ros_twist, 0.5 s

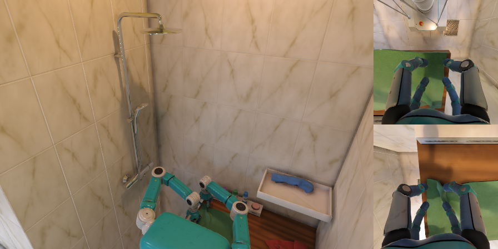R 492 92 52, 11 1 -99, -70 -71 -9, 45, tips 0 -29 123, 29 0 123, 0 29 123, -29 0 123. L 299 95 52, 0 0 -100, -70 72 0, 45, tips 0 29 123, 29 0 123, 0 -29 123, -29 0 123. Base. Camera -615 -357 1357, 77 42 -49, 47 -88 0

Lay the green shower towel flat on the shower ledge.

right_twist: {linear: {x: -0.005, y: -0.019, z: 0.001}, angular: {x: 0.00, y: 0.01, z: 0.00}}
right_gripper: {position: 0.045}
right_thumb: {thumb_x: 0.000, thumb_y: 0.000, thumb_z: 0.000}
right_index: {index_x: 0.000, index_y: 0.000, index_z: 0.000}
right_middle: {middle_x: 0.000, middle_y: 0.000, middle_z: 0.000}
right_ring: {ring_x: 0.000, ring_y: 0.000, ring_z: 0.000}
left_twist: {linear: {x: 0.000, y: 0.000, z: 0.000}, angular: {x: 0.00, y: 0.00, z: 0.00}}
left_gripper: {position: 0.045}
left_thumb: {thumb_x: 0.000, thumb_y: 0.000, thumb_z: 0.000}
left_index: {index_x: 0.000, index_y: 0.000, index_z: 0.000}
left_middle: {middle_x: 0.000, middle_y: 0.000, middle_z: 0.000}
left_ring: {ring_x: 0.000, ring_y: 0.000, ring_z: 0.000}
cmd_vel: {linear: {x: 0.000, y: 0.000}, angular: {z: 0.000}}
